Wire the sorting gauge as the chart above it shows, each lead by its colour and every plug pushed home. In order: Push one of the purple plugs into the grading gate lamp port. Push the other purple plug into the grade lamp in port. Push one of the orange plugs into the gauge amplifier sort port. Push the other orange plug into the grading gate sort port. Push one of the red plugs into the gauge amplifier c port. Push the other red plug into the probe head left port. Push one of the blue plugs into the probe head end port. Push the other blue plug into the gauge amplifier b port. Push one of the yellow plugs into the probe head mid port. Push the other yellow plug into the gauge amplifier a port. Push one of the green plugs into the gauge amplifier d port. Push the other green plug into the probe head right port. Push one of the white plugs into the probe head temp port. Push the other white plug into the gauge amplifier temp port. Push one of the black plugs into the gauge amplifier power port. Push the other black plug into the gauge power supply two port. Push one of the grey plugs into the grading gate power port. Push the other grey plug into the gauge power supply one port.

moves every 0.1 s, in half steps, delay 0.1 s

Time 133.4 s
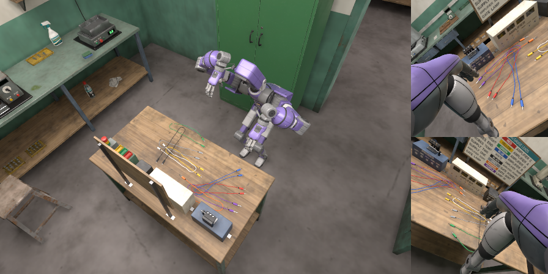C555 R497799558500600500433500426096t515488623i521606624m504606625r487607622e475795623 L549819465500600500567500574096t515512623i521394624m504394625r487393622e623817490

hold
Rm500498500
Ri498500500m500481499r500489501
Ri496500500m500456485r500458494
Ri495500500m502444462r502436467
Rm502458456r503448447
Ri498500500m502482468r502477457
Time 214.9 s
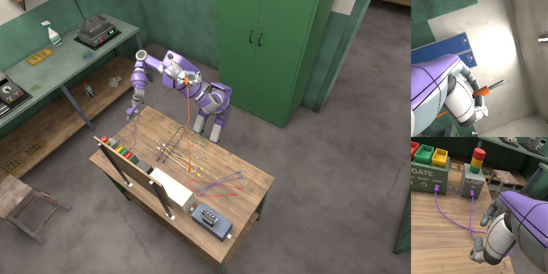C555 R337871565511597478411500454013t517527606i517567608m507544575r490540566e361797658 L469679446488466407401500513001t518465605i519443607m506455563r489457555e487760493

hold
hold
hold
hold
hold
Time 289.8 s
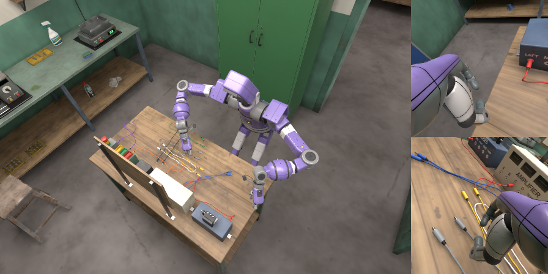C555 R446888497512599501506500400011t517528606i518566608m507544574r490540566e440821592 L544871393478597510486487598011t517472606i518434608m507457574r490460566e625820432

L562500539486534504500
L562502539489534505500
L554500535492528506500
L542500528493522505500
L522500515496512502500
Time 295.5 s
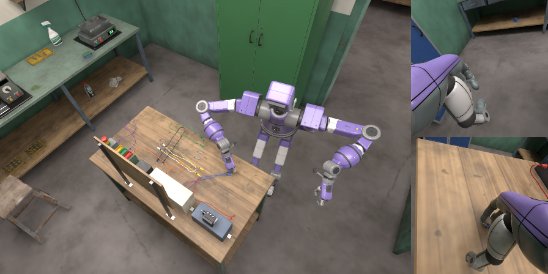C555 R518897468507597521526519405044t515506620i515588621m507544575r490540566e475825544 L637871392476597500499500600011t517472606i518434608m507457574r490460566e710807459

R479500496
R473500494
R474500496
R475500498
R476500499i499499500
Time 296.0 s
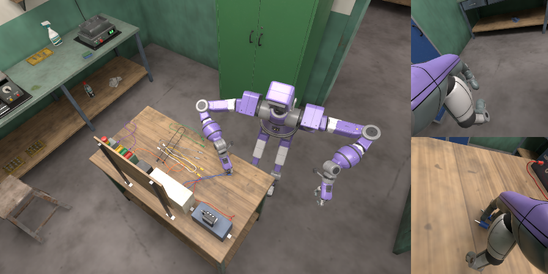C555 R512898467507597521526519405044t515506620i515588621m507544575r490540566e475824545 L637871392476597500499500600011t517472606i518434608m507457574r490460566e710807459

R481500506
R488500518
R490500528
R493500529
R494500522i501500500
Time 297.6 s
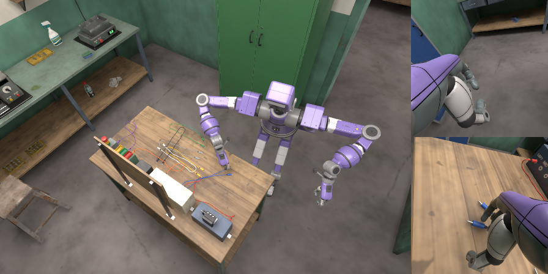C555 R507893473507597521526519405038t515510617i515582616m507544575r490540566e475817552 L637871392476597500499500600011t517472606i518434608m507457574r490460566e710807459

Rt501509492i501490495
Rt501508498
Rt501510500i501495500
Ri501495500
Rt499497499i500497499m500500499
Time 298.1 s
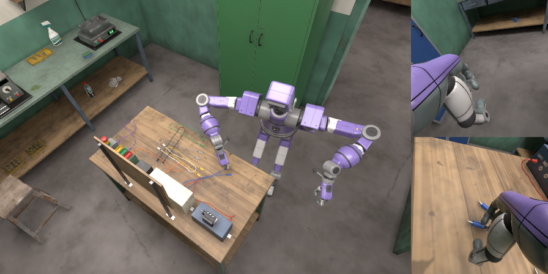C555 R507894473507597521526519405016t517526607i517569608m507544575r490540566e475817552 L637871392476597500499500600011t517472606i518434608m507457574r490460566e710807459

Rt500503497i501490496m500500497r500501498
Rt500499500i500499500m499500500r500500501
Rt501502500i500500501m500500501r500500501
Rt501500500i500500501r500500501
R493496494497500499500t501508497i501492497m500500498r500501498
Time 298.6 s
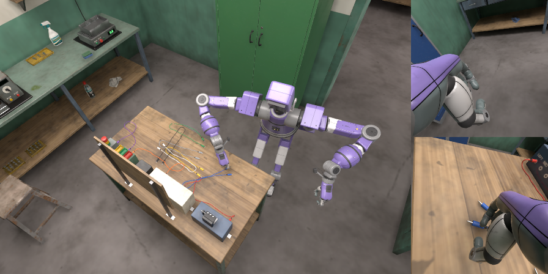C555 R507894473507597521526519405012t517527606i518565607m506543574r490540566e475817552 L637871392476597500499500600011t517472606i518434608m507457574r490460566e710807459

R486490487491500499500t500501500i500501500m499500500r500500501
R476484475486500497500m500500501r500500501
R470478470481500495500
R469478468481500495500
R474482474483500496500
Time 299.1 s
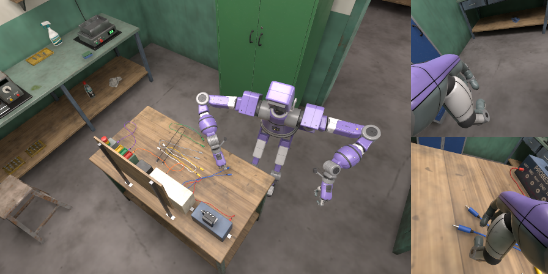C555 R502890467509599510526507404011t517529606i518565607m506543575r490540566e476815553 L637871392476597500499500600011t517472606i518434608m507457574r490460566e710807459

R482488484489500496500
R492494492495500498500
hold
hold
R503504501500498500500
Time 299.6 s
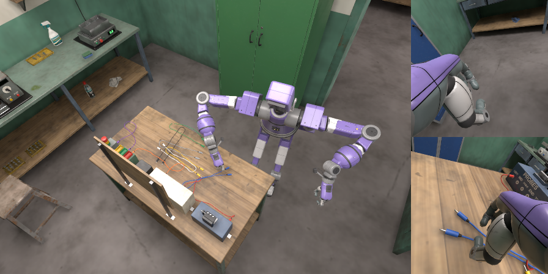C555 R499888464511599503527500404011t517528606i518566607m506543575r490540566e476815554 L637871392476597500499500600011t517472606i518434608m507457574r490460566e710807459

R512514502500492500500
R523528503500486500500
R535540505500480500500
R538548508500478500500
R531548506500482500500
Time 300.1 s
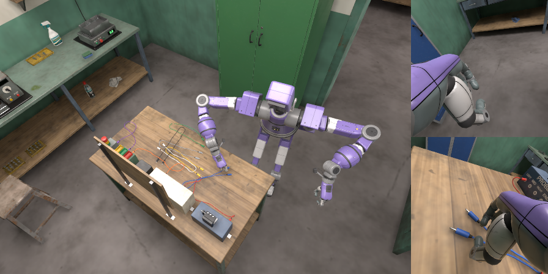C555 R505894465511599505538500407011t517528606i518566607m506543575r490540566e475818552 L637871392476597500499500600011t517472606i518434608m507457574r490460566e710807459

R519544503500490500500
R507532501500496500500
R503522501
R500510500
hold
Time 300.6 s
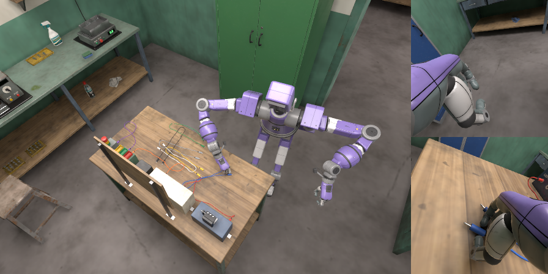C555 R508903465511599505544500410011t517528606i518566607m506543575r490540566e475823548 L637871392476597500499500600011t517472606i518434608m507457574r490460566e710807459

Rt500500501
Ri499500501
Rt500502501i500498501
Rt500505500i500496500
Ri500495500
Ri500495500
Ri500495500
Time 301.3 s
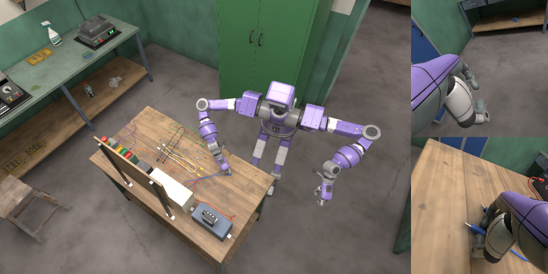C555 R508903465511599505544500410005t517532606i518562608m506543575r490540566e475824548 L637871392476597500499500600011t517472606i518434608m507457574r490460566e710807459

Rt500501500i500495500
Rt500502500i500495500
Rt500499500i500499500
Rt501506497i501494497m500500498r500500498
Rt502514492i503488492m500500497r500500497
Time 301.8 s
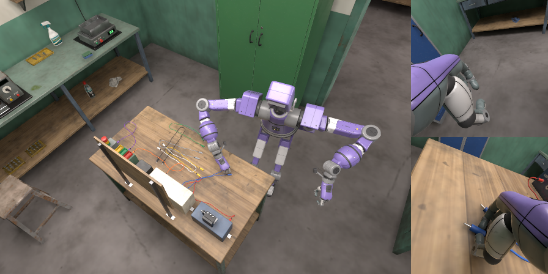C555 R508903465511599505544500410002t517533606i518557608m506543575r490540566e475824548 L637871392476597500499500600011t517472606i518434608m507457574r490460566e710807459

Rt503519489i504483489m500500497
R500494500m500500497r500500497
R500484500t503518490i504483489m500500497r500500497
R497468499m500500497
R495454498m500500497r500500497
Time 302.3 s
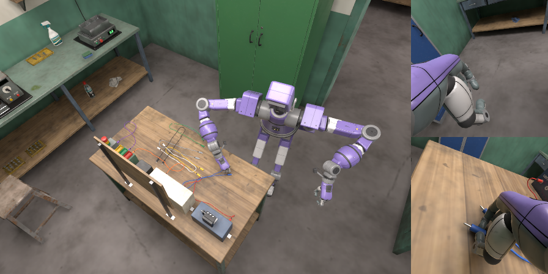C555 R508901465511599505544500410000t518536605i519556607m507544570r490541561e475823549 L637871392476597500499500600011t517472606i518434608m507457574r490460566e710807459

R494442496m500500497
R494440496
R495446498m500500497r500501497
R495456498
R497476497
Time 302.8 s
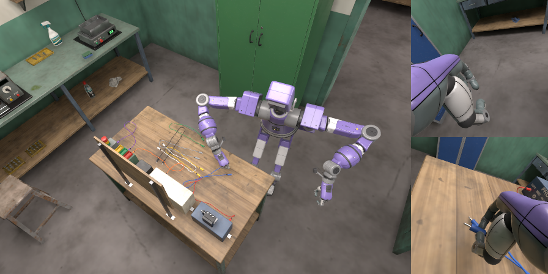C555 R507887465510599505544500410000t518536605i519556607m507544565r490541558e475817552 L637871392476597500499500600011t517472606i518434608m507457574r490460566e710807459

Ri504482488m500501498r500501499
R500500500
hold
B500500501
B500499511
B500499528
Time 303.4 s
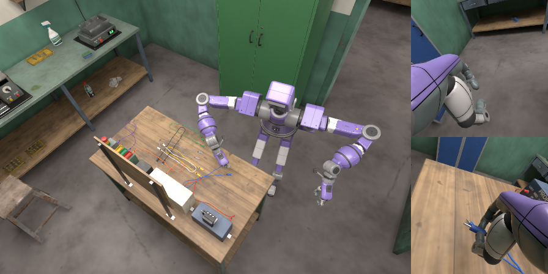C555 R507885464511599505544500410000t518536605i519556607m507545563r490542556e475816552 L638871392476597500498500600011t517472606i518434608m507457574r490460566e710807459

B501499545
B501499555
B501498558
B500498550
B500499534
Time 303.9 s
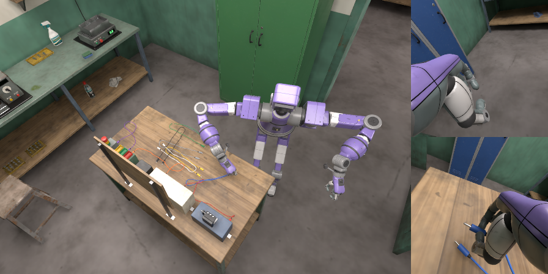C555 R518885448510599507559500420000t518536605i519556607m507545563r490542556e472816532 L660871401476597495481500598011t517472606i518434608m507457574r490460566e718807477

B500500515
hold
hold
hold
hold
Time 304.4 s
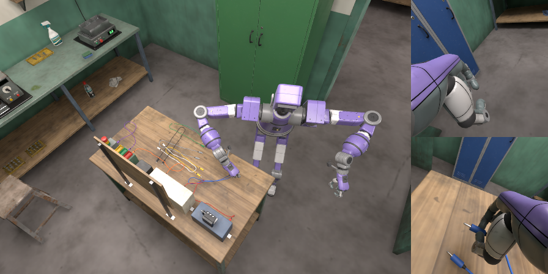C555 R521885445509599508563500422000t518536605i519556607m507545563r490542556e471816524 L665871403476597494477500597011t517472606i518434608m507457574r490460566e721807484

hold
R498500496501510502500
R494500492503520501500
R491500489503530501500
R487500486503536503500
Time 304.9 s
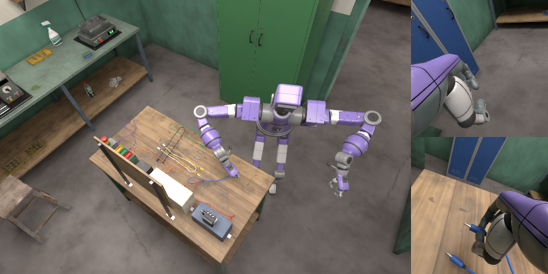C555 R520885444509599508555501416000t518536605i519556607m507545563r490542556e471816524 L665871403476597494477500597011t517472606i518434608m507457574r490460566e721807484

R487500486506538504500
R489500485505538502500
R488498483505538502500
R489498485505538502500
R489500485505538502500
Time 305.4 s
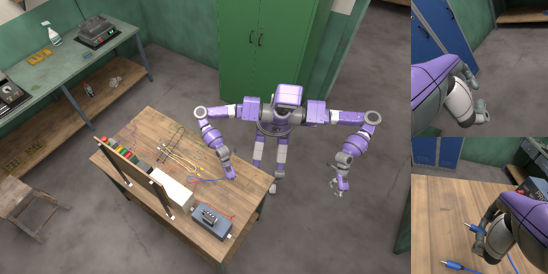C555 R517885440510599510523507403000t518536605i519556607m507545563r490542556e471817523 L665871403476597494477500597011t517472606i518434608m507457574r490460566e721807484

R489502485505538502500
R489500485504538500500
R489498485504538500500
R489500485506540499500
R489500485506540499500
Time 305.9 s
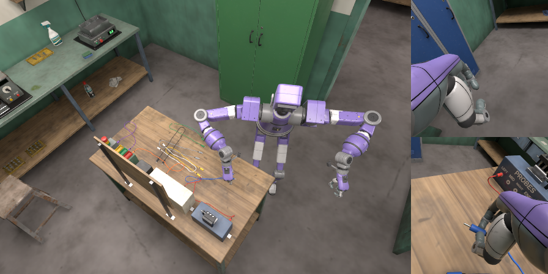C555 R514885436513599510487512402000t518536605i519556607m507545563r490542556e472820520 L665871403476597494477500597011t517472606i518434608m507457574r490460566e721807484

R489500485506538499500
R487500486506538499500
R489500485504538498500
R489500485504538498500
R490500487506538498500
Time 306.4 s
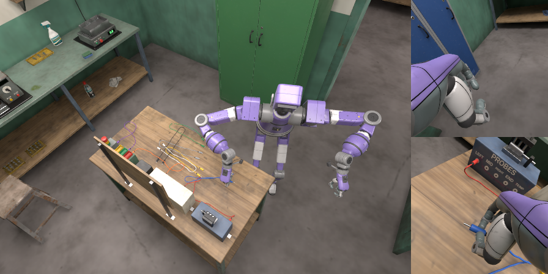C555 R511885432519598509454517413000t518536605i519556607m507545563r490542556e473825514 L665871403476597494477500597011t517472606i518434608m507457574r490460566e721807484

R489500485506538498500e505512472
R489500485506538498500
R489500485505538496500
R489500485503540497500
R489500485503538497500
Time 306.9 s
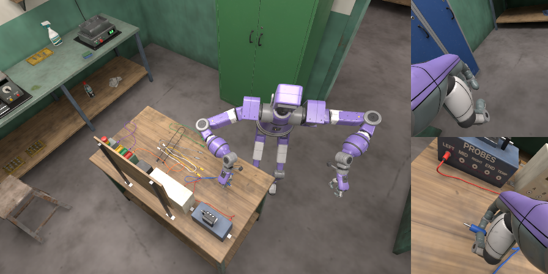C555 R509885428525597506427523436000t518536605i519556607m507545563r490542556e474829506 L665871403476597494477500597011t517472606i518434608m507457574r490460566e721807484

R489500485505538496500
R492500486505538496500
R492500486503538497500
R489500485502538495500
R489500485502538495500
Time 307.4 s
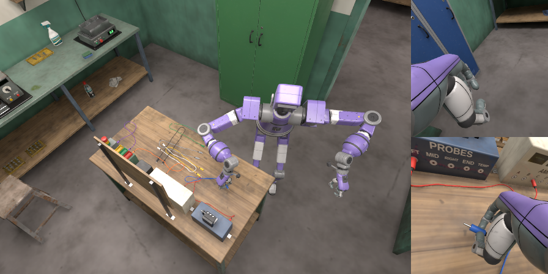C555 R506885424530595499410528466000t518536605i519556607m507545563r490542556e477834500 L665871403476597494477500597011t517472606i518434608m507457574r490460566e721807484

R490500487502538495500
R489500485500538496500
R491500484500538496500t502517491i504482487r500501499e508504477
R491500484500538496500
R490500487500538496500
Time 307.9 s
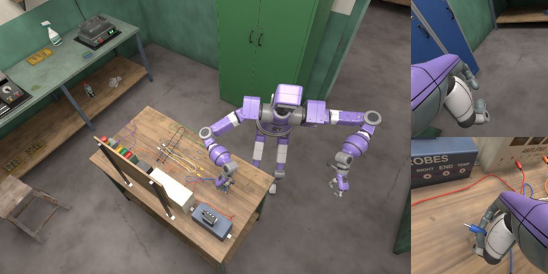C555 R504885420533594489406533500000t518536605i519556607m507545563r490543556e480836494 L665871403476597494477500597011t517472606i518434608m507457574r490460566e721807484

R489500485499538494500
R491502484499538494500
R491502484500538496500
R491500484498540496500
R492500486498538494500
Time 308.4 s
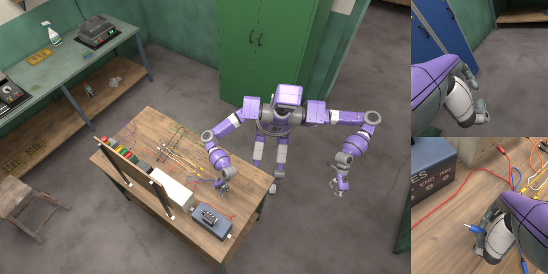C555 R501885415531592477413538533000t517536605i519556607m507545563r490543555e483839488 L665871403476597494477500597011t517472606i518434608m507457574r490460566e721807484

R489502485498536494500
R483512477497536497500
R478520470497532497500
R480528469497520499500
R482528473
